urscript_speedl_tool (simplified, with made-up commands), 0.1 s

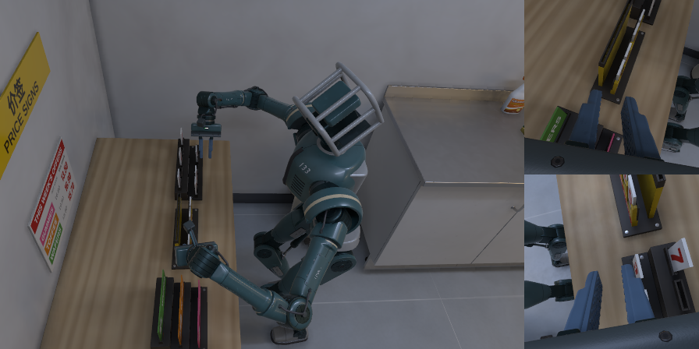R -91 1112 1145, 4 83 -55, -100 -1 -9, 22. L -92 1046 684, -25 71 66, 96 7 28, 22. Base. Camera 1314, 8 72 69, 99 -11 0

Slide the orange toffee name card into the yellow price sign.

right: speedl(in_tool([0.000, 0.000, 0.000, 0.00, 0.00, 0.00]), a=5)
right: rq_move(204)
left: speedl(in_tool([-0.215, -0.057, 0.086, -0.37, -0.34, 0.18]), a=5)
left: rq_move(203)
set_base([0.000, 0.000, 0.00])
